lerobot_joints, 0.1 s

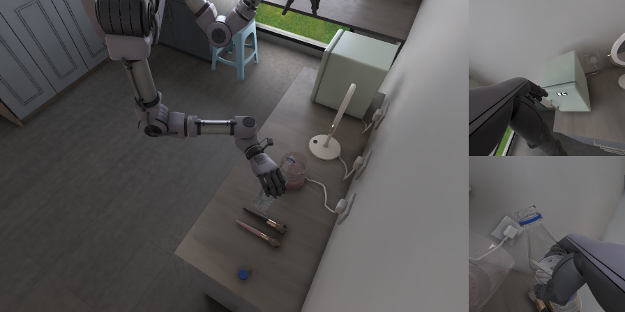R joints -8 1 93 93 67 -83, 422 -416 101, 33 -68 -66, 21 -63 75, 35, tips 16 18 124, 22 65 125, 5 71 125, -13 76 122, -33 73 109. L joints 34 -16 110 -16 -106 -6, 555 198 383, 0 0 -100, -100 0 0, 96, tips 15 12 123, 26 -105 124, 5 -106 125, -16 -106 122, -40 -102 103. Torso joints 589. Base. Camera 248 -839 930, 3 57 -82, 100 -5 0
{"right_j1.pos": -8.0, "right_j2.pos": 0.7, "right_j3.pos": 93.4, "right_j4.pos": 93.2, "right_j5.pos": 67.0, "right_j6.pos": -83.0, "right_grip.pos": 36, "right_thumb_x.pos": 15.8, "right_thumb_y.pos": 18.0, "right_thumb_z.pos": 123.7, "right_index_x.pos": 22.1, "right_index_y.pos": 65.1, "right_index_z.pos": 124.9, "right_middle_x.pos": 5.0, "right_middle_y.pos": 70.6, "right_middle_z.pos": 125.4, "right_ring_x.pos": -13.4, "right_ring_y.pos": 76.0, "right_ring_z.pos": 121.6, "right_little_x.pos": -33.5, "right_little_y.pos": 72.8, "right_little_z.pos": 108.9, "left_j1.pos": 33.5, "left_j2.pos": -15.8, "left_j3.pos": 110.5, "left_j4.pos": -16.5, "left_j5.pos": -106.2, "left_j6.pos": -5.7, "left_grip.pos": 100, "left_thumb_x.pos": 15.0, "left_thumb_y.pos": 12.0, "left_thumb_z.pos": 123.1, "left_index_x.pos": 25.9, "left_index_y.pos": -105.4, "left_index_z.pos": 124.4, "left_middle_x.pos": 5.0, "left_middle_y.pos": -106.2, "left_middle_z.pos": 125.3, "left_ring_x.pos": -16.1, "left_ring_y.pos": -106.3, "left_ring_z.pos": 121.7, "left_little_x.pos": -39.7, "left_little_y.pos": -102.0, "left_little_z.pos": 103.2, "t1.pos": 589.4, "forward.pos": 0.0, "left.pos": 0.0, "turn_left.pos": 0.0}

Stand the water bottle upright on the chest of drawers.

{"right_j1.pos": -9.4, "right_j2.pos": 2.5, "right_j3.pos": 97.9, "right_j4.pos": 99.6, "right_j5.pos": 66.9, "right_j6.pos": -81.7, "right_grip.pos": 21, "right_thumb_x.pos": 16.9, "right_thumb_y.pos": 43.0, "right_thumb_z.pos": 117.9, "right_index_x.pos": 21.2, "right_index_y.pos": 52.9, "right_index_z.pos": 121.7, "right_middle_x.pos": 5.0, "right_middle_y.pos": 62.4, "right_middle_z.pos": 122.9, "right_ring_x.pos": -13.5, "right_ring_y.pos": 74.1, "right_ring_z.pos": 121.1, "right_little_x.pos": -33.6, "right_little_y.pos": 71.4, "right_little_z.pos": 108.9, "left_j1.pos": 33.5, "left_j2.pos": -15.9, "left_j3.pos": 110.5, "left_j4.pos": -16.5, "left_j5.pos": -106.2, "left_j6.pos": -5.7, "left_grip.pos": 100, "left_thumb_x.pos": 15.0, "left_thumb_y.pos": 12.0, "left_thumb_z.pos": 123.1, "left_index_x.pos": 25.9, "left_index_y.pos": -105.4, "left_index_z.pos": 124.4, "left_middle_x.pos": 5.0, "left_middle_y.pos": -106.2, "left_middle_z.pos": 125.3, "left_ring_x.pos": -16.1, "left_ring_y.pos": -106.3, "left_ring_z.pos": 121.7, "left_little_x.pos": -39.7, "left_little_y.pos": -102.0, "left_little_z.pos": 103.2, "t1.pos": 589.6, "forward.pos": 0.0, "left.pos": -0.2, "turn_left.pos": 0.0}
